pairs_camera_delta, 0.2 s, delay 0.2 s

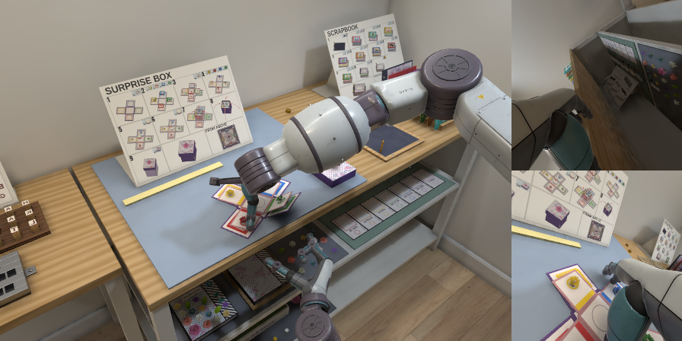R -7 88 1065, 1 74 67, 7 -67 74, 119, tips 22 -45 129, 34 161 136, 1 160 147. L 95 211 1003, -59 -50 64, -81 37 -46, 86, tips 21 14 152, 21 -130 152, 9 -55 93. Base. Camera 1548, 0 -79 -61

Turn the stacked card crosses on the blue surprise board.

R: position x=-9 y=-3 z=+12 rotation rx=+0.1 ry=-15.4 rz=-11.7 thumb thumb_x=-1 thumb_y=+1 thumb_z=+0 index index_x=+0 index_y=+0 index_z=+0 middle middle_x=+1 middle_y=-3 middle_z=+2 | L: position x=+0 y=+1 z=+1 rotation rx=-0.1 ry=+0.1 rz=-0.1 grip=+1 thumb thumb_x=+0 thumb_y=+0 thumb_z=+0 middle middle_x=+0 middle_y=+0 middle_z=+0 | base forward=+0 left=+0 turn_left=+0.0
